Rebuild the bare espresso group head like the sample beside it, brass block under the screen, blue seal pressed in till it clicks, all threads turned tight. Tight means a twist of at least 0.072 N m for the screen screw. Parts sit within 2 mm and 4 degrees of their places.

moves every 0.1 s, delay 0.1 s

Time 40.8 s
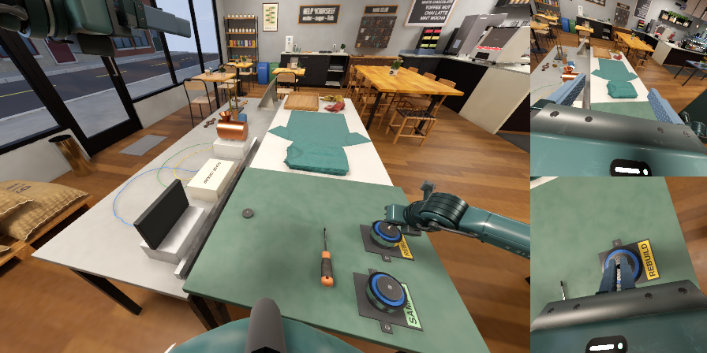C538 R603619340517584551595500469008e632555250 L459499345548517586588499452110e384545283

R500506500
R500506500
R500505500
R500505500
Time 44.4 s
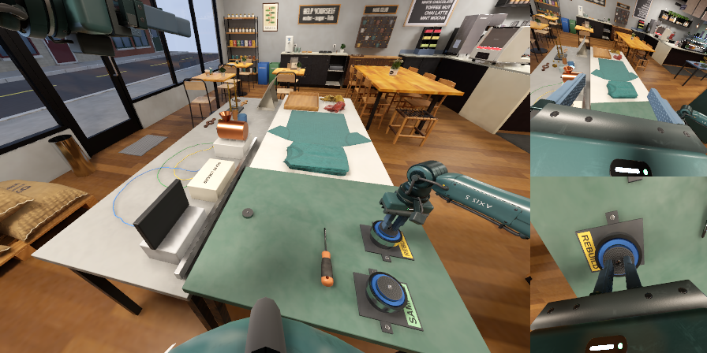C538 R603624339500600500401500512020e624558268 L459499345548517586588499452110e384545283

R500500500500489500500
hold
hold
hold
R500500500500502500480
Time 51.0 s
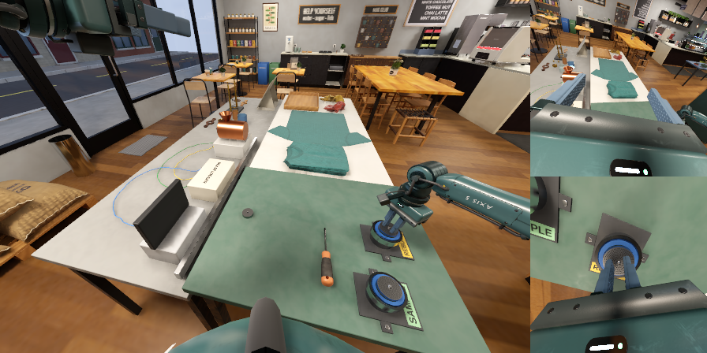C538 R603624339500600500456500590018e624558268 L459499345547517586588499452110e384545283

R500500500500442500500
R500500500500443500500
R499500500500445500500
R499500500501458500500
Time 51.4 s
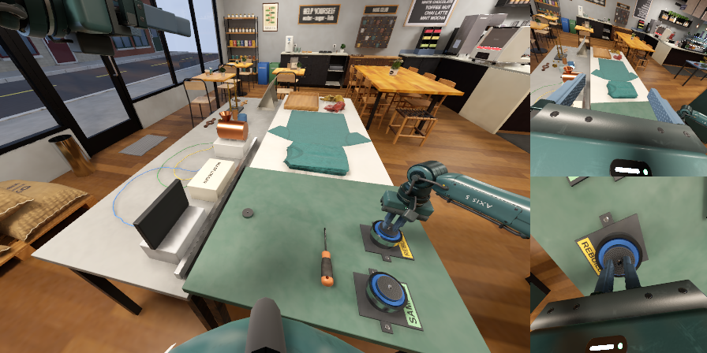C538 R603624339500600500404500529018e624557268 L459499345548517586588499452110e384545283

R500500500501474500482
R501500500500495500500
R500500500499513500500
R500500500499534500500
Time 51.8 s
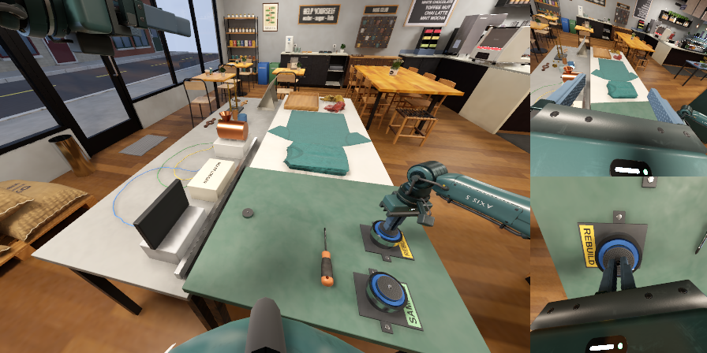C538 R603624339500600500400500502008e624557268 L459499345548517586588499452110e384545283

R500500500500549500500
R500500500500556500500
R500500500500558500500
R500500500500558500500
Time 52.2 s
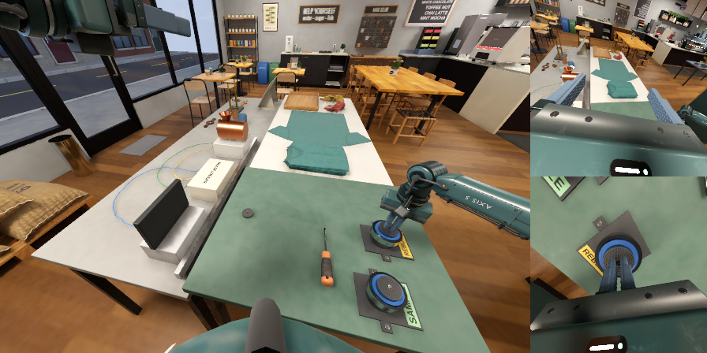C538 R603624339500600500424500566008e624558268 L459499345548517586588499452110e384545283

R500500500499558500500e500499500
R500500500499557500500
R500500501500558500500
R500500501500558500500
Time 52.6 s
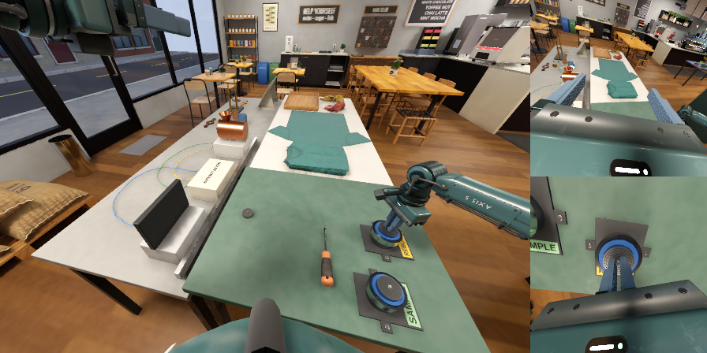C538 R603624339500600500498500600008e624558268 L459499345548517586588499452110e384545283

R500500501500558500500
R500500501500557500500
R500500501500558500500
R500500501500558500500
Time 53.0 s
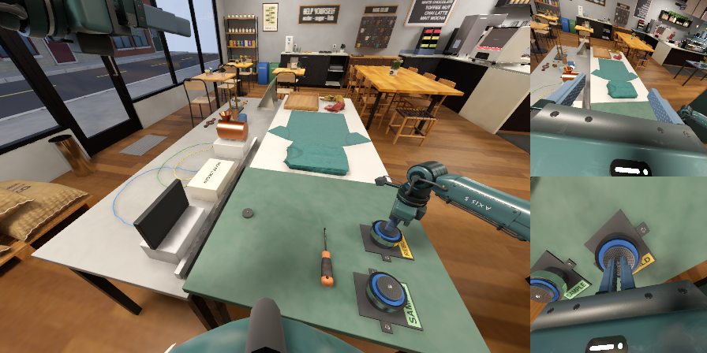C538 R603624339500600500573500568008e624559268 L459499345548517586588499452110e384545283

R500500501500558500500
R500500501500558500500
R501500501500558500500
R501500501500557500500e500499501
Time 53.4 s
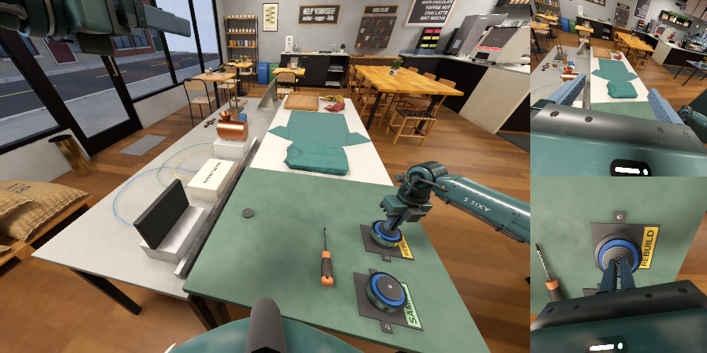C538 R603624339500600500600500491008e624561267 L459499345548517586588499452110e384545283

R501500501500557500500
R501500501499558500500
R501500501499558500500
R501500501500558500500
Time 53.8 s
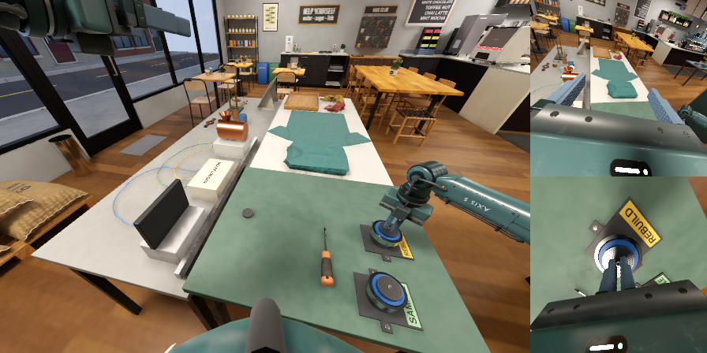C538 R602624339500600500560500420008e624561267 L459499345547517586588499452110e384545283

R501500501500558499500
R501500501500558500500
R501500501500558500500
R501500501499558500500
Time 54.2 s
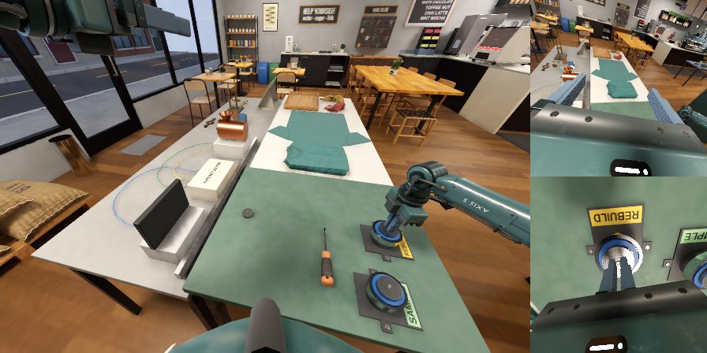C538 R602624339499600500481500402008e623562267 L459499345548517586588499452110e384545283

R501500501499555500500
R501499501500542500500
R501499500500527500500
R501499500500513500500
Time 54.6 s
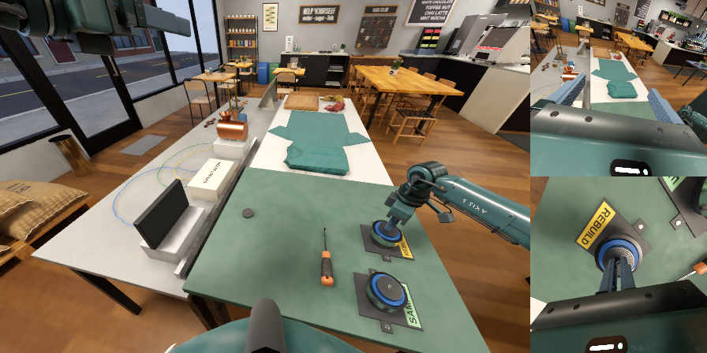C538 R602624339500600500423500436008e623564267 L459499345548517586588499452110e384545283

hold
R501499500500501500500
hold
hold
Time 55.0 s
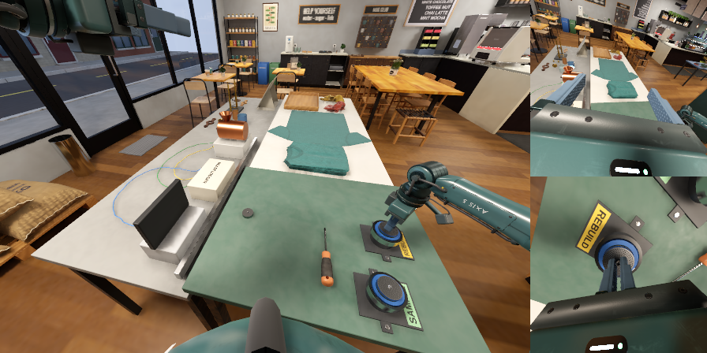C538 R602624339500600500418500442008e623564267 L459499345548517586588499452110e384545283

R501500500500492500510
R501500500500482500500
R501500500500467499500
R499500500500454500500
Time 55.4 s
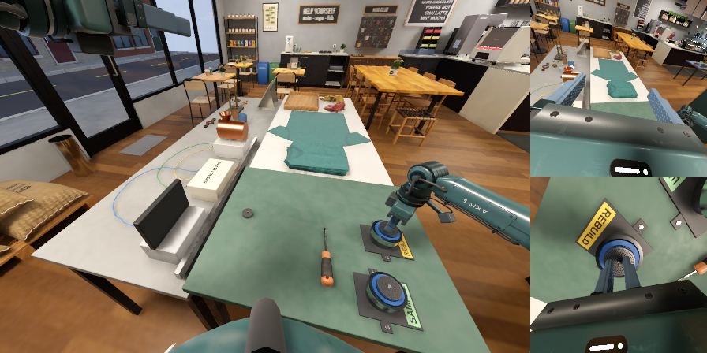C538 R603624339500600500430500429018e623564267 L459499345548517586588499452110e384545283

R499500500500448500500
R500500500500446500500
R500500500501446500500e502494500
R500500500501446500500
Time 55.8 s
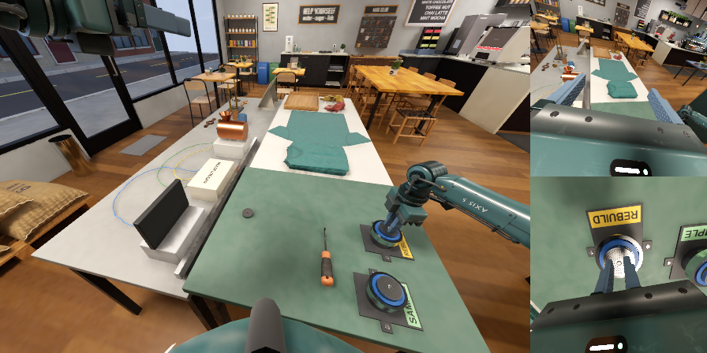C538 R603624339500600500497500400018e623563267 L459499345548517586588499452110e384545283

R500500500501447500500
R499500500500447500500
R500500500500446500500
R500500500500446500500
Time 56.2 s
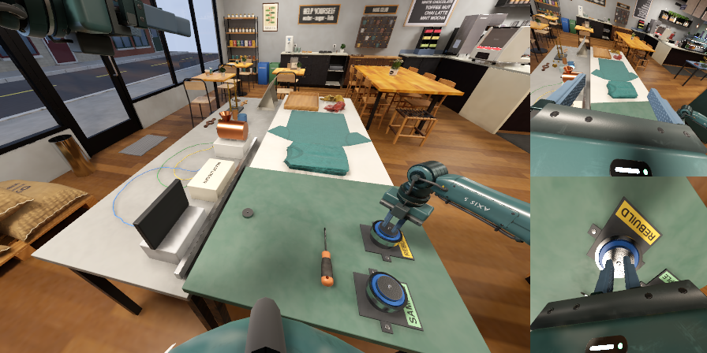C538 R603624339500600500568500427018e623561267 L459499345547517586588499452110e384545283

R500500500501446500500
R500500500501447500500
R500500500500447500500
R500500500500446500500
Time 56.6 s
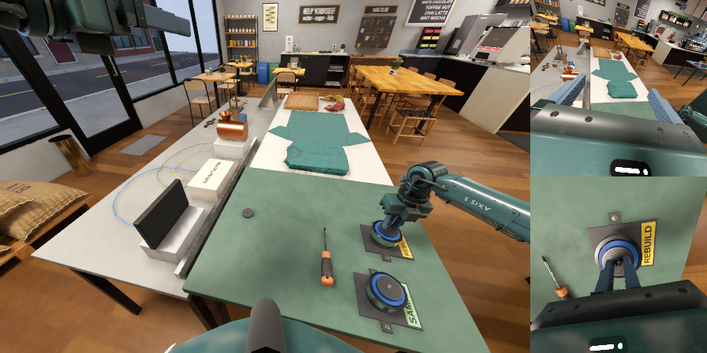C538 R603624339500600500600500495018e624560267 L459499345548517586588499452110e384545283

R500500500501446500500
R500500500501446500500
R500500500500447500500
R500500500500447500500
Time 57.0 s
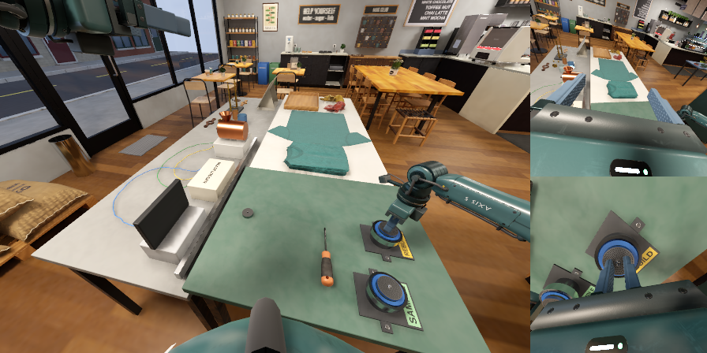C538 R603624339500600500574500567018e624560268 L459499345548517586588499452110e384545283

R500500500500446500500
R500500500501446500500
R500500500501446500500
R500500500500447500500
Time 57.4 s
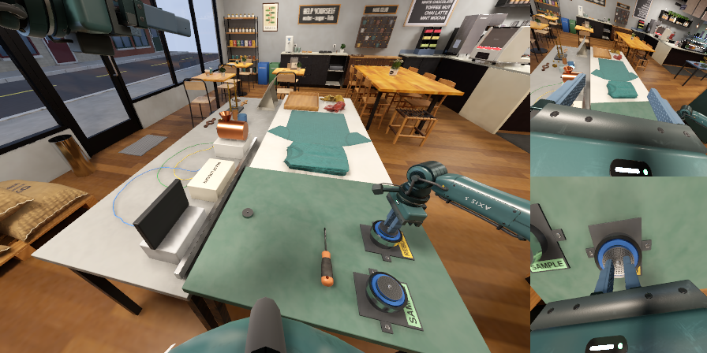C538 R603624339500600500506500600018e624559268 L459499345548517586588499452110e384545283

R500500500500447500500e500495502
R500500500500446500500
R500500500500446500500
R500500500500447500500
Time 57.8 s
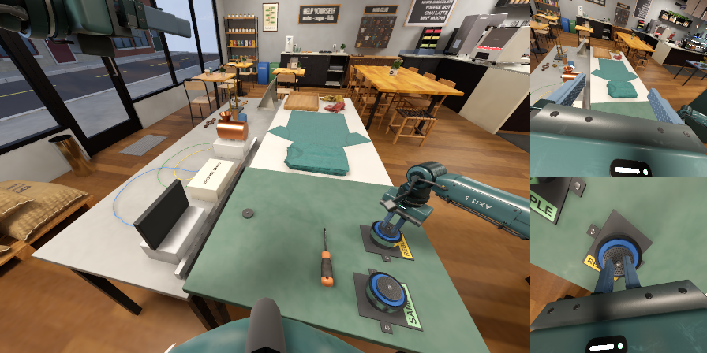C538 R603625339500600500434500575018e624558268 L459499345548517586588499452110e384545283

R500500500501447500500
R500500500501449500500
R500500500500460500500
R500500500500475500482
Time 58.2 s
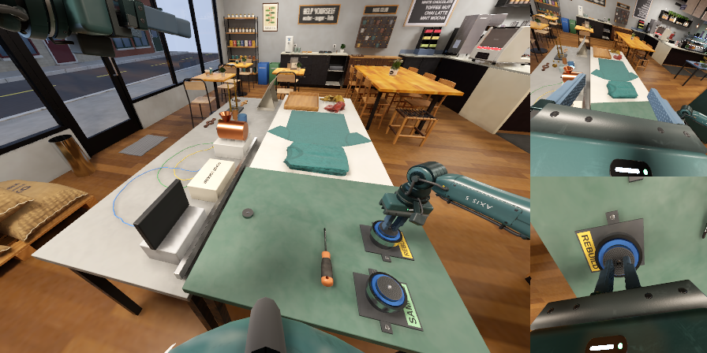C538 R603625339500600500401500511018e624557268 L459499345548517586588499452110e384545283

R500500500500495500500
R500500499500513500500
R500500499499534500500
R500500499499549500500
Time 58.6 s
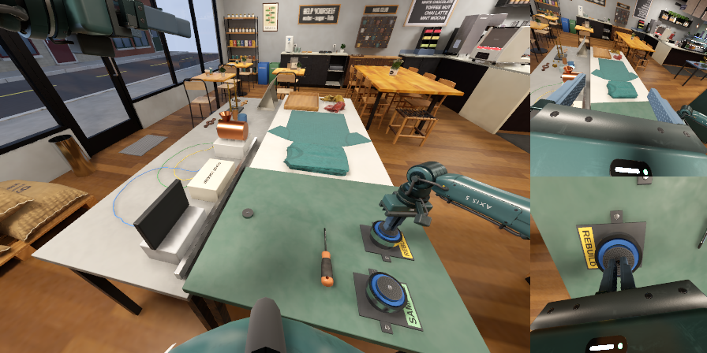C538 R603625339500600500401500511008e624557268 L459499345548517586588499452110e384545283

R500500499499556500500
R500500500500557500500
R500500500499558500500
R499500500499558500500
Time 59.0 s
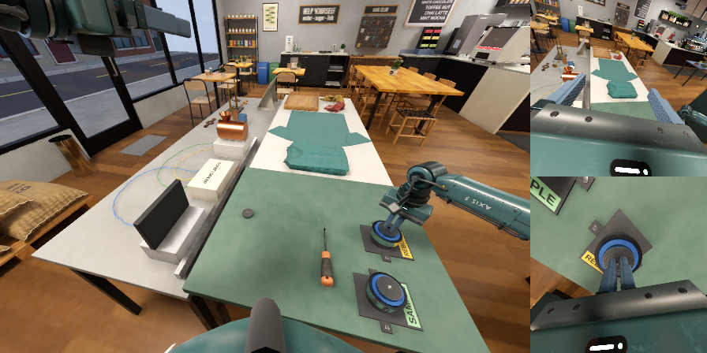C538 R603625339500600500439500580008e624558268 L459499345548517586588499452110e384545283

R499500500500558500500e500500501
R499500500500557500500
R499500500500557500500
R499500500500558500500
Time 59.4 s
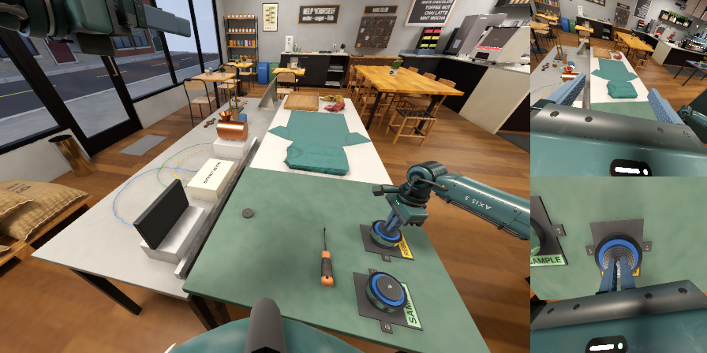C538 R603624339500600500518500598008e624558268 L459499345548517586588499452110e384545283

R499500501500558500500
R499500501500558501500
R500500501500558501500
R500500501500558500500
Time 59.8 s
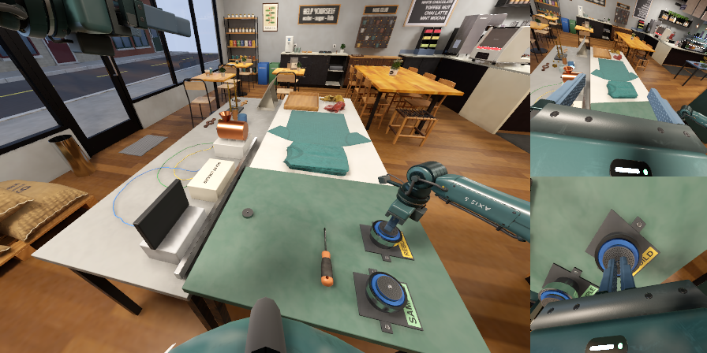C538 R603624339500600500586500552008e624560268 L459499345548517586588499452110e384545283

R500500501500558500500
R500500502500558500500e500499500
R500500502500557500500
R501500502500557500500
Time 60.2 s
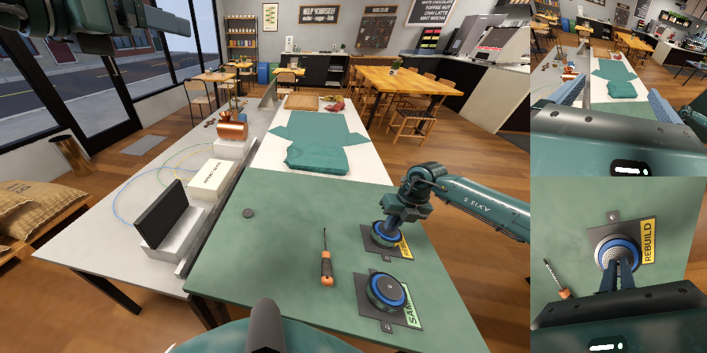C538 R602625339500600500596500471008e624560267 L459499345548517586588499452110e384545283

R501500501500558500500
R501499501500558500500
R501499501500558500500
R501499501499558500500
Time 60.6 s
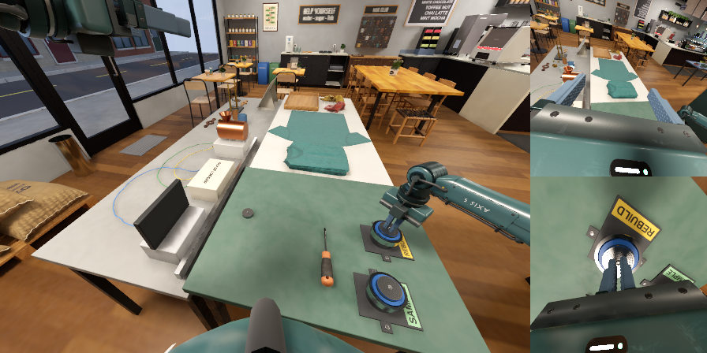C538 R602625338500600500543500410008e623561267 L459499345548517586588499452110e384545283

R501499501499558500500
R502499501500558500500
R502499501500558500500
R502499500499556500500
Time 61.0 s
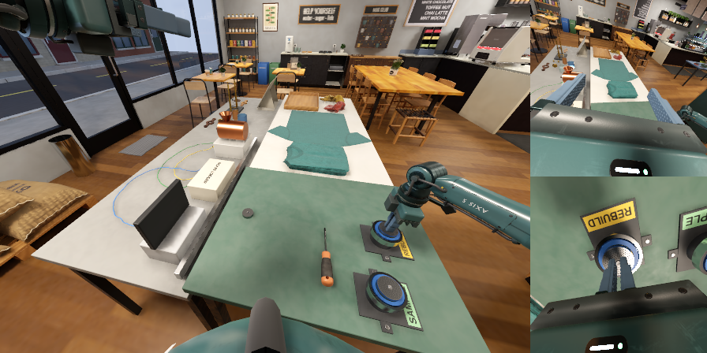C538 R602625339500600500462500408008e623563267 L459499345548517586588499452110e384545283

R501499500499543500500
R501499500500527500500
R501499500500513500500
hold
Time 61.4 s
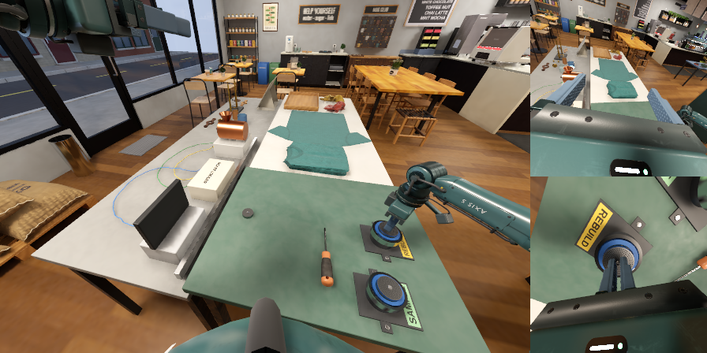C538 R602625339500600500420500440008e623564267 L459499345548517586588499452110e384545283

R501499500500501500500
hold
R501499500500499500510
R501499500500492500500
R501499500500482500500
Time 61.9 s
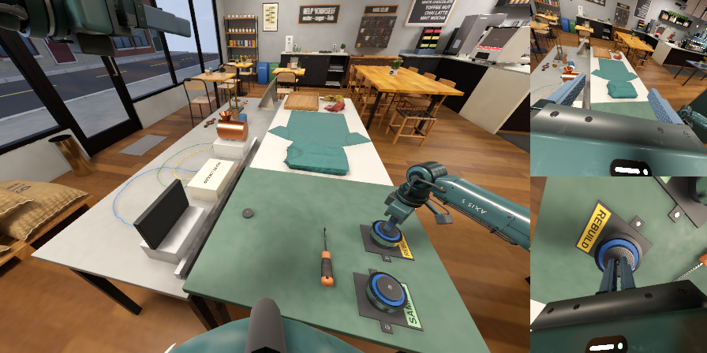C538 R602625339500600500419500442008e623564267 L459499345548517586588499452110e384545283

R500500500500466500500
R500500500500451500500
R500500500501444500500e502494501
R500501500501442500500
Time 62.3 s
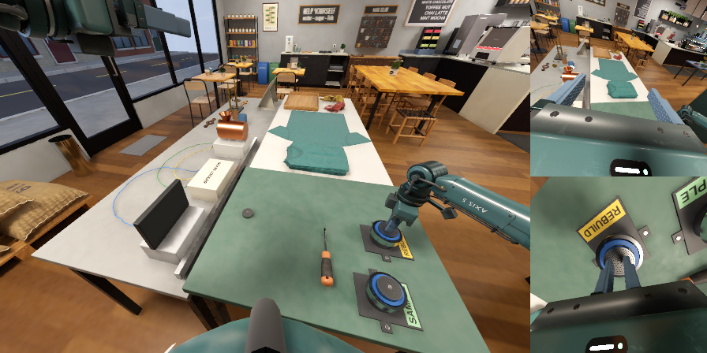C538 R603624339500600500453500412018e623563267 L459499345548517586588499452110e384545283

R500500500500442500500
R499500500500442500500
R499500500501442500500
R500500500501442500500
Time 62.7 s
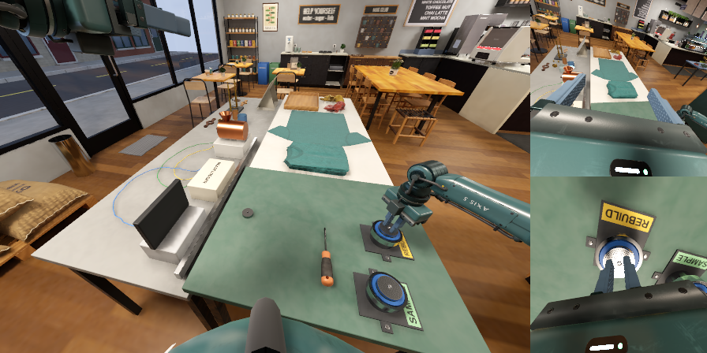C538 R603624339500600500534500406018e623561267 L459499345547517586588499452110e384545283

R500500500500443500500
R500500500500443500500
R499500500501442500500
R500500500501442500500
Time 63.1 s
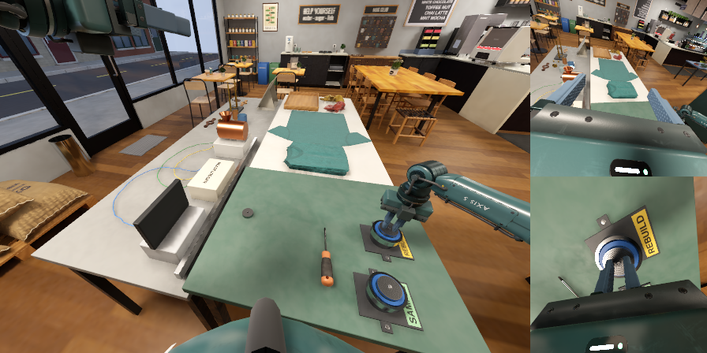C538 R603624339500600500593500462018e623561268 L459499345548517586588499452110e384545283

R500500500500442500500
R500500500500443500500
R500500500501442500500
R500500500501442500500
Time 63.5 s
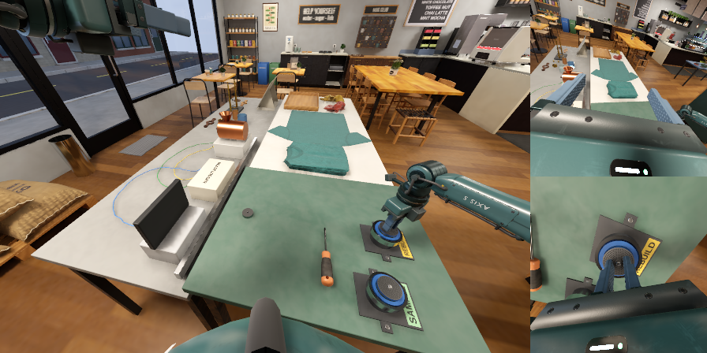C538 R603624339500600500590500543018e623560268 L459499345548517586588499452110e384545283

R500500500500442500500
R500500500500443500500
R500500500500443500500e501494500
R500500500501442500500
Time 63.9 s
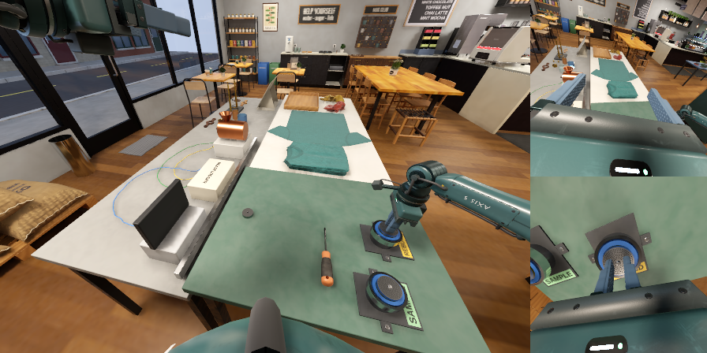C538 R603624339500600500528500596018e624559268 L459499345548517586588499452110e384545283

R500500500501442500500
R500500500500442500500
R500500500500443500500
R500500500500443500500
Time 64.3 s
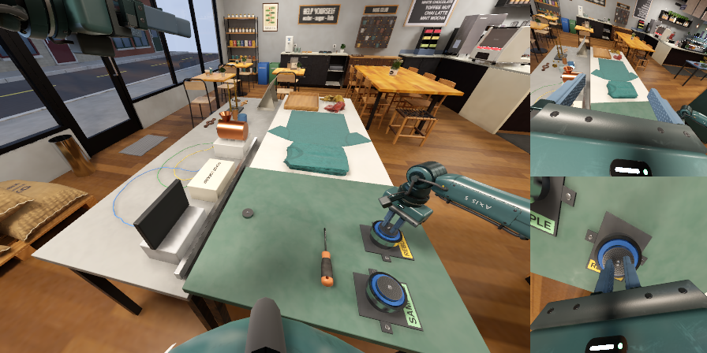C538 R603624339500600500447500585018e624558268 L459499345548517586588499452110e384545283

R500500500500442500500
R500500500500444500500
R500500500500458500500
R500500500500475500482
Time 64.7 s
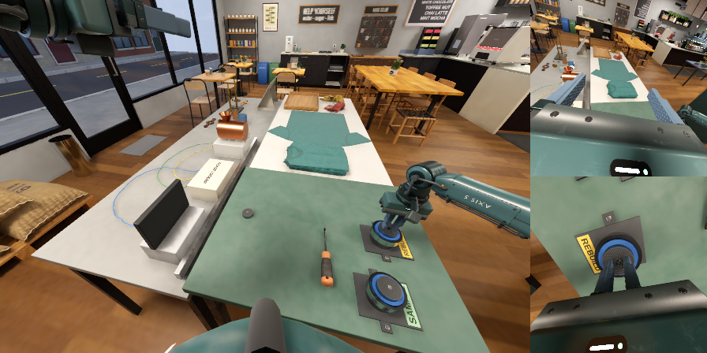C538 R603624339500600500402500519018e624557268 L459499345548517586588499452110e384545283

R500500500500495500500
R500500500500513500500
R500500500500533500500
R500500500500549500500
